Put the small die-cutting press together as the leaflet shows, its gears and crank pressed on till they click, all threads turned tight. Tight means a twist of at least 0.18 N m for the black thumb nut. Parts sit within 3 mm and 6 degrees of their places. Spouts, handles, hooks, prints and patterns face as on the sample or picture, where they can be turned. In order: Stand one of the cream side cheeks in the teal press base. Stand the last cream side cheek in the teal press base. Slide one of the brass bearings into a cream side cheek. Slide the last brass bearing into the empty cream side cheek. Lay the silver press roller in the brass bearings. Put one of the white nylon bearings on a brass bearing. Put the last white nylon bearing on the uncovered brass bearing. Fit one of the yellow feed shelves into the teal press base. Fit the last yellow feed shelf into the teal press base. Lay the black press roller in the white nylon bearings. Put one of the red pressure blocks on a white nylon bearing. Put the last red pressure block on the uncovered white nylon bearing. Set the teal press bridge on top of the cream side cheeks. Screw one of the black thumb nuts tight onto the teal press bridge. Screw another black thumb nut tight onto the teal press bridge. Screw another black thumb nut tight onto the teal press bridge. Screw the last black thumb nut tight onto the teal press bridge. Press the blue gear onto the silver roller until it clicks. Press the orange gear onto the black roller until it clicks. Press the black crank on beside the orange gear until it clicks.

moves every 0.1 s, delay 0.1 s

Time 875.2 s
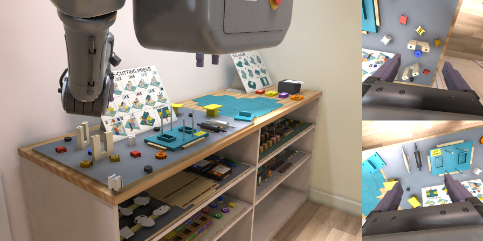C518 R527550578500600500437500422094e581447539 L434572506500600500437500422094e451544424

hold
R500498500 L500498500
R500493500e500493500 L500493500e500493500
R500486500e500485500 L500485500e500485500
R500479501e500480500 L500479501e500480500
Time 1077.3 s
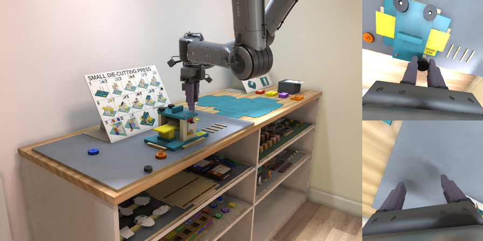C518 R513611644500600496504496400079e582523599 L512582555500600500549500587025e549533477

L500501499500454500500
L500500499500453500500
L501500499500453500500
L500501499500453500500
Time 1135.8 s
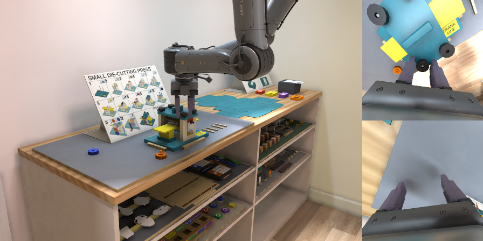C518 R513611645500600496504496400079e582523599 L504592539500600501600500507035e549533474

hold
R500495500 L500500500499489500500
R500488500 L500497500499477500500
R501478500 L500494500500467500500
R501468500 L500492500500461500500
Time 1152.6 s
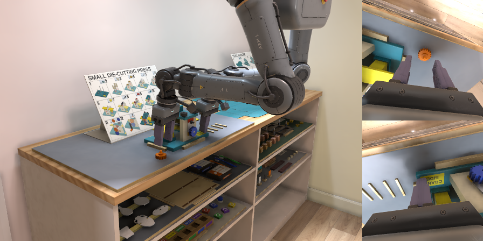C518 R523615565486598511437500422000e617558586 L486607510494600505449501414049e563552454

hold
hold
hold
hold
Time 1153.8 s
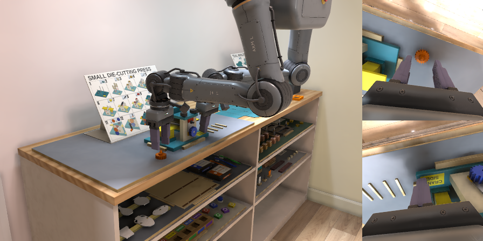C518 R523615565486598511437500422000e617557586 L484610509501600500449501414049e559554458

L501521499
L501518499
L501513498499500500460
L501507498499500500460
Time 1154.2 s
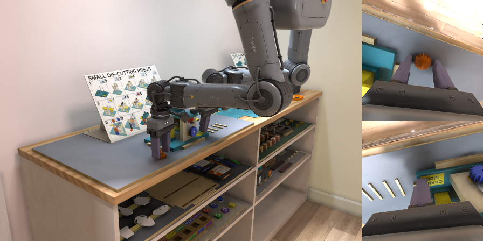C518 R523615565486598511437500422000e617557586 L485617510500600500449500414049e560554459

L500502498500500500460
L501501498500500500460
L501500498500500500466
hold
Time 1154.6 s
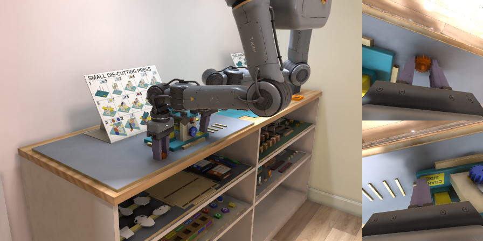C518 R523615565486598511437500422000e617557586 L485620510500600500450500414034e559554459

hold
L504494499502501503500
L509487501505501508500
L518484504510502518500
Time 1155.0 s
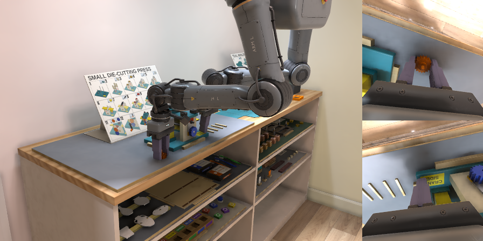C518 R523615565486598511437500422000e617557586 L485619510498600501449500414034e561553458

L525483508516503526500e528465436
L530484512520504529500e528459441
L530485517521503530500e529461460
L528486519521503530500e526467476
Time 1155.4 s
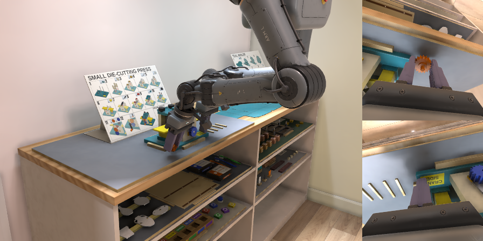C518 R523615565486598511437500422000e617558586 L494612514466591522445500416034e572540436

L526486520521503530500e521476488
L525485523521503530500
L525485526521503530500
L523485528522503529500
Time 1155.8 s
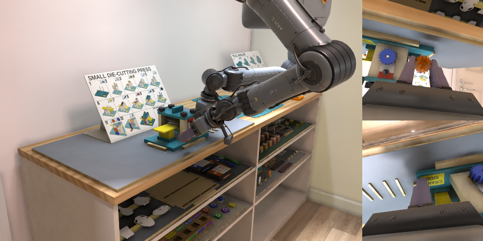C518 R523615565486598511437500422000e617557586 L506605524433556548442500419034e581530430

L521485529522504528500
L517487524518503522500
L512490517513502516500
L506495509507501509500
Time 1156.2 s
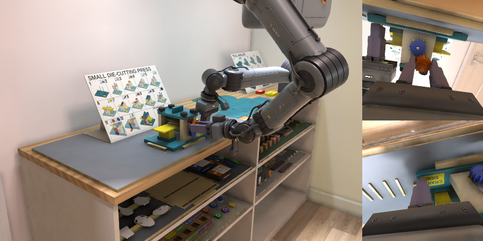C518 R523615565486598511437500422000e617557586 L515599536422510562438501421034e581536439

hold
hold
hold
L501500498
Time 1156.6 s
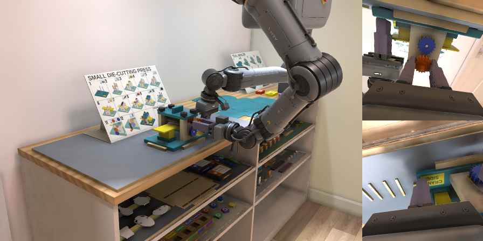C518 R523615565486598511437500422000e617557586 L516598539422500563437500422034e580538442

hold
L498500499
L495500501499500499500
L494500502
L496501501
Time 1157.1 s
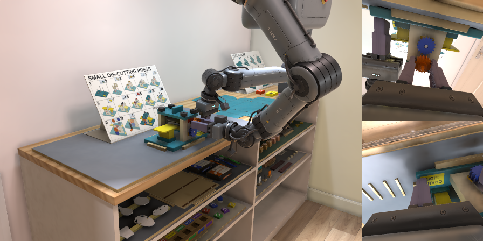C518 R523615565486598511437500422000e617557586 L514598540422501563437500422034e580539442

L497501500
L498500500
L499500500
hold
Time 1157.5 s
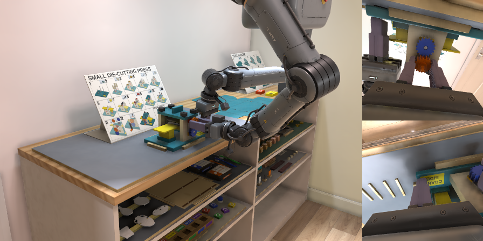C518 R523615565486598511437500422000e617557586 L513598541422501563437500422034e579539443

hold
hold
L499500500
L497500502
L495500503
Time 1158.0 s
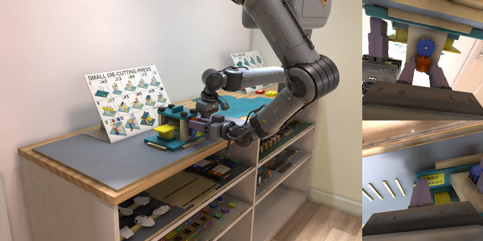C518 R523615565486598511437500422000e617557586 L513598541422501563437500422034e579540443

L494500503
L493500504
L491499506
L489499507
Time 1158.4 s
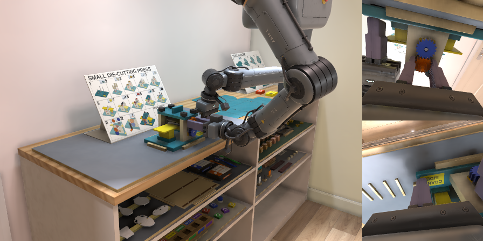C518 R523615565486598511437500422000e617557586 L511598542422501563437500422034e578541444

L488498509
L488498508
hold
hold
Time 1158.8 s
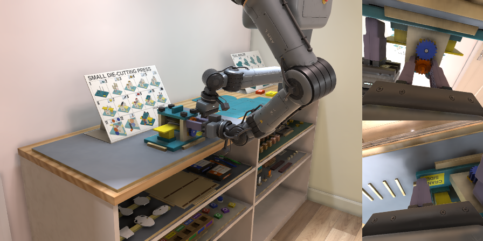C518 R523615565486598511437500422000e617557586 L510598543422502563437500422034e577541444

L494498503
L497498501
L500499498
L503499496
L504499495
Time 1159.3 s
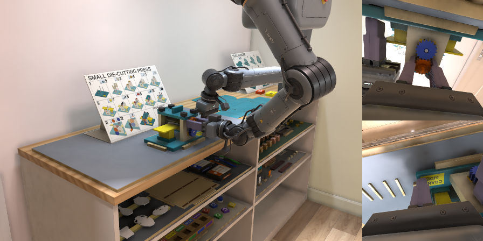C518 R523615565486598511437500422000e617557586 L510598543422502563437500422034e578541444

L505499495
hold
hold
L503500496
L502500497
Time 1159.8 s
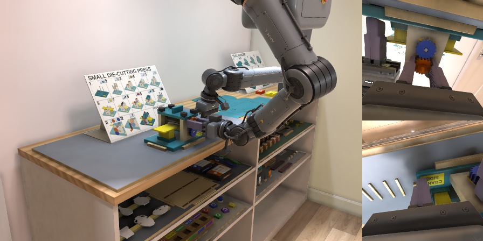C518 R523615565486598511437500422000e617558586 L511598543422502563437500422034e578540444

L501500498
L500500499500500500512
hold
hold
hold
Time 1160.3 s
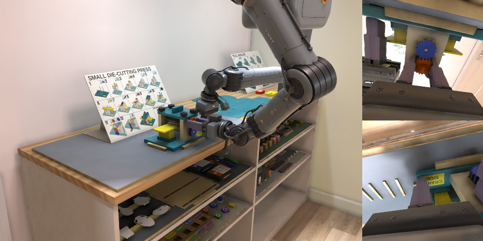C518 R523615565486598511437500422000e617557586 L511598543422502563437500422034e578541444

hold
hold
R505512497 L502500498
R504505497 L504500495
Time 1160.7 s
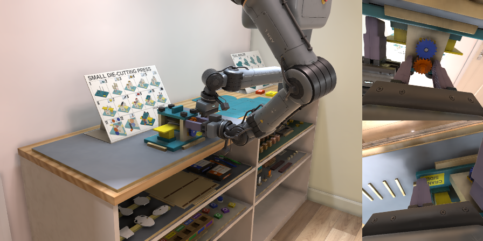C518 R523615565486598511437500422000e617557586 L510598543422501563437500422046e578541444

R504495498 L508501492
R504476501 L514501488
R501459509500498500540 L517500487
R500461523499496500540 L513500489
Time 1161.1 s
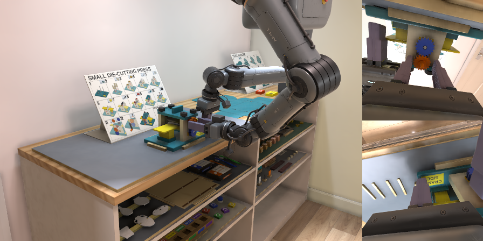C518 R525610564487599511437500422000e618558586 L514598540422502563437500422046e579539442

R501472537498494499540 L509500492
R502484547499492498540 L504494495
R502493551499491498540 L498488496498501497500
R502500552499490498540 L491487491491507488500
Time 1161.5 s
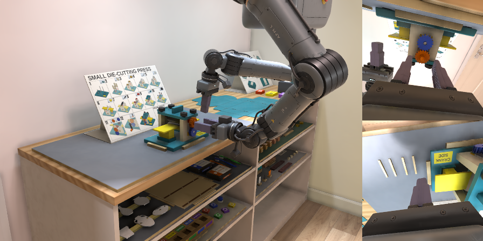C518 R525597579487599508445499417000e621558579 L518597536422502563437500422046e582536439

R502505552499490498540 L487490484484513480500
R502507551499491499540 L485497481481515476500
R502506553499491499540 L484505482479512475500
R502506554499491498540 L482510483477505476500
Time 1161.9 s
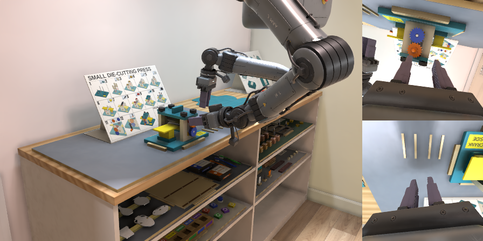C518 R526598602489599503457498410030e616559569 L513593530438534570426504433046e573527420

R502506554500491498534 L479513483476497476500
R503505554500491498500 L478515484475491477500
R503505553499491498500 L478516486475488477500
R502506553499491498500 L478516489475490477500
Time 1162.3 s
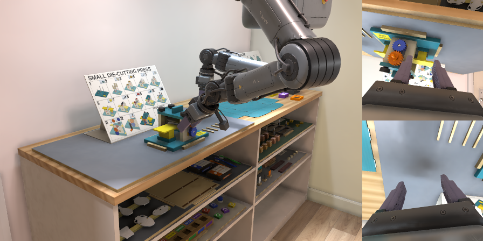C518 R527601625491600500470498405079e603558571 L504598523457575550429507429046e566529418

R502506553500491498500 L477517492475494477500
R502505553500491498500 L476520494475498477500
R503505553500491498500 L479521497478502478500
R503506553500491498500 L486519501485502483500
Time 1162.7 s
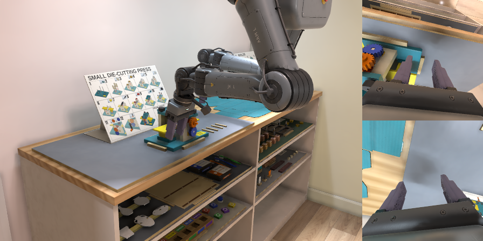C518 R528603648495600497484497401079e592555584 L494605518483597515438501421046e562547441

R503508551500491498500 L492516501492501490500
R504511549500491498500 L498510499
R503512546500492498500 L500504500499500499500
R502512533500494498500
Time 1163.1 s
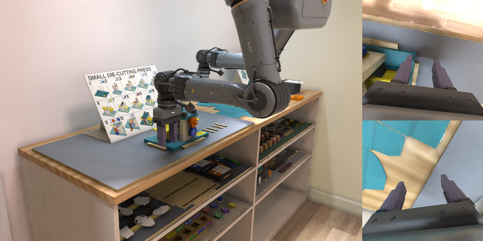C518 R529606669498600496496496400079e586548603 L490611518500600501437501423046e557554457

R501511519
R501508507500499500500
hold
hold
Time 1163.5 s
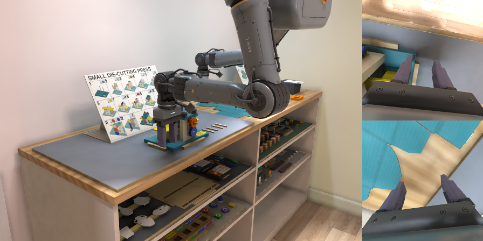C518 R530611681500600496503496400079e584542614 L490611518500600500437500423046e556554457

hold
hold
hold
L500500501
L499500502
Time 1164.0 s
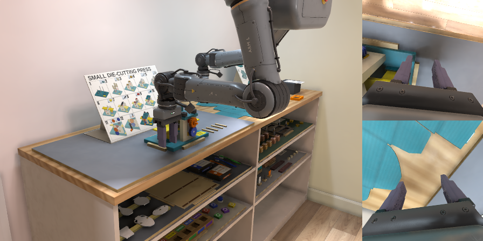C518 R530611681500600496504496400079e584542614 L490611518500600500437500422046e556554457

hold
hold
hold
B501501500
B504506500
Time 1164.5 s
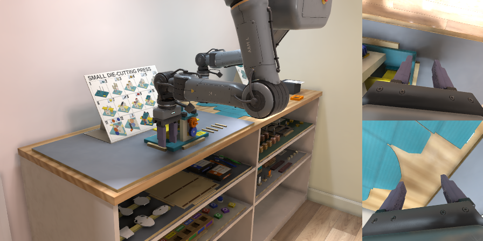C518 R530611681500600496503496400079e584542614 L490611519500600500437500422046e556554457

B509516500
B516528500
B522539499
B527546499
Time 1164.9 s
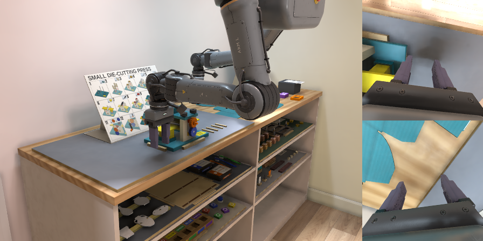C518 R523611679500600496503496400079e577542611 L483611516500600500437500423046e549554454

B530551499
B530553500
B530552500
B528548499
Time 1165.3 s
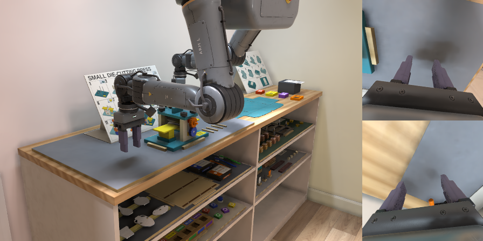C518 R500611670500600496503496400079e554542602 L459611507500600500437500423046e525554445

B525543499
B520535500
B514524500
B507512500
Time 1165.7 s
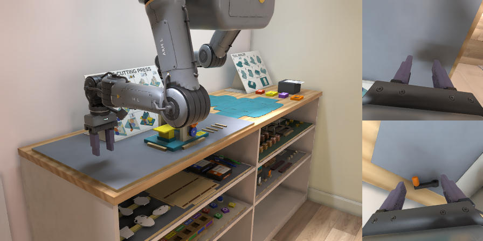C518 R477611661500600496503496400079e533542594 L436611498500600500437500423046e505554437

hold
hold
hold
hold
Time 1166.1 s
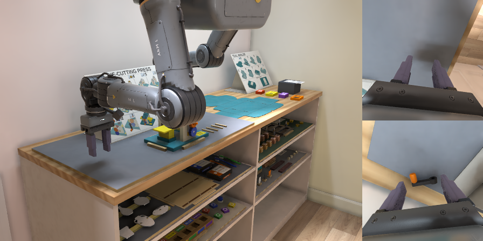C518 R476611661500600496503496400079e530542592 L436611498500600500437501423046e501554436

hold
hold
hold
R500504499
R500508498
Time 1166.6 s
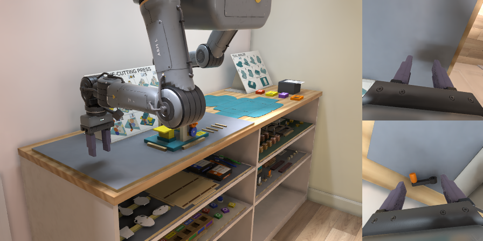C518 R476611660500600496503496400079e530542592 L435611498500600500437500423046e501554436

R500513498
R499516498
R499514499
R500510499
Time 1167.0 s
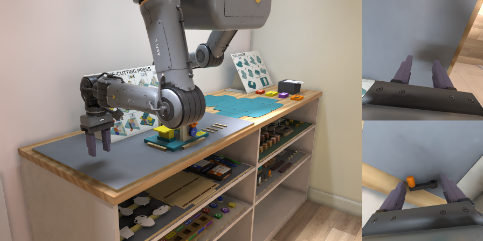C518 R476617660500600496503496400079e530541593 L435611498500600500437500423046e501554436

R500505500
R500502500
hold
R500501500500500500460
R500501500500500500460
R500501500500500500460
hold
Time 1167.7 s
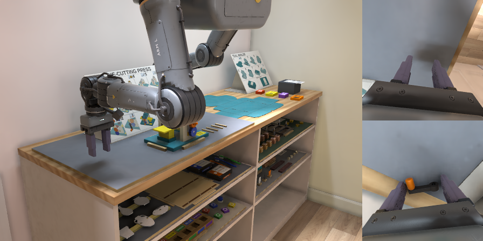C518 R476619660500600496503496400079e530541594 L435611498500600500437500423046e501554436

hold
R500500499500499500460
R500500499500499500490
R500500500500500500490
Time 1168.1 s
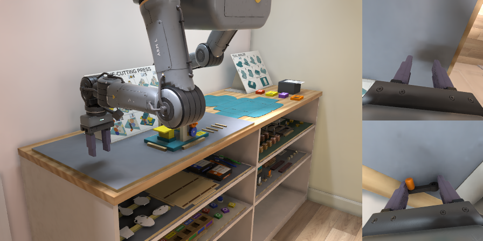C518 R476619660500600496503496400065e530541594 L435611498500600500437500423046e501554436

R501500500500501500490 L501500501500500500460
R505497496 L505500504500500500460
R511494491499503501500 L510500508500500500460
R520491482498506501500 L519500516
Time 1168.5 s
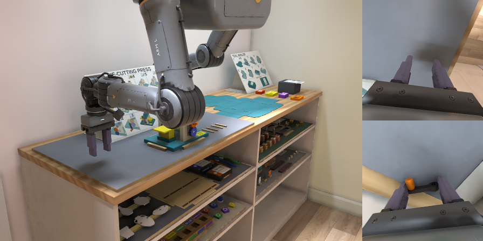C518 R477619659500600496503496400065e531542592 L436611499500600500437500423046e501554436

R529489474498508502500 L527500523500500500467
R533489468497510502500 L533500527
R534489464497511502500 L535501528
R531489462498511501500 L532504528
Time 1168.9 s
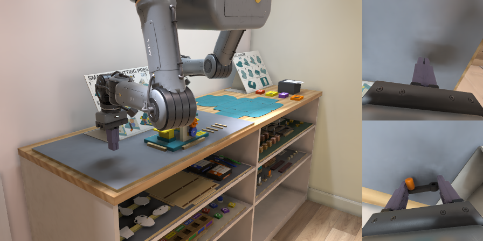C518 R488614648497600494491493401065e538552577 L447611508500600500437500423001e495554432

R529489460500510499500 L529507525
R526489459503510498500 L520510517
R523490459506510497500 L510510509
R520490457507510497500 L504506503
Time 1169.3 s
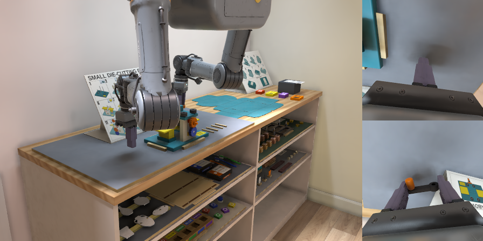C518 R499610634495600494478494403065e547558555 L458613518500600500437500423000e488556433

R516489456508510497500 L501502501500500500500
R512489455507510497500
R508490453505511498500
R504490452502512499500
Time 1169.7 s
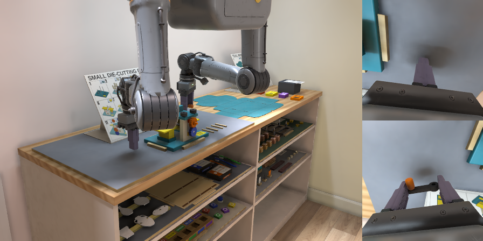C518 R508604612501600508461508408065e568558541 L460616519500600500437500423000e487556433

R501490452499512500500
R497491452496512501500
R495492455495511502500
R495494466494509502500
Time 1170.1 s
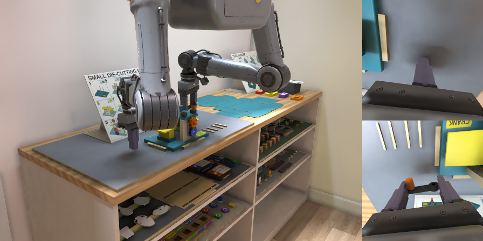C518 R509600591502600508445508417065e583554537 L460616519500600500437500423000e488556433

R496496479494506502500
R497498490
R499499497499501500500
hold
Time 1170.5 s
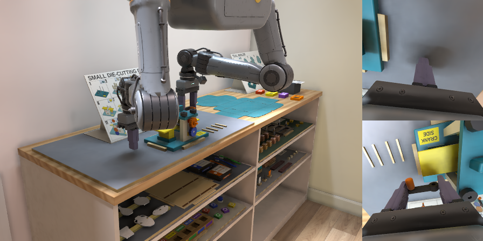C518 R508598580500600500437500422065e583553531 L460616519500600500437500423000e488556433

hold
L500500500
hold
R501500500 L501500501
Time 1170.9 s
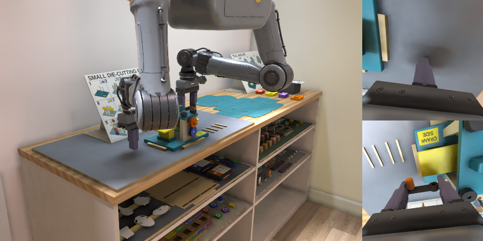C518 R508598580500600500437500422065e583553531 L460616519500600500437500423000e488556433

R501501500
hold
R501500500
hold
